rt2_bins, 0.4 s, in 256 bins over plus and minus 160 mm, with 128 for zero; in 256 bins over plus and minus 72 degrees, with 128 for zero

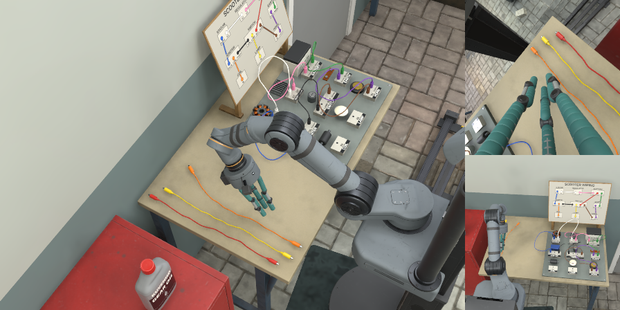R 454 148 88, -51 3 -86, 8 100 -1, 24. Base. Camera 2 911 1653, 34 -46 -82, -85 -52 -6

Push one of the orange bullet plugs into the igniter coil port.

0 86 146 105 96 153 95 207 128 128 128
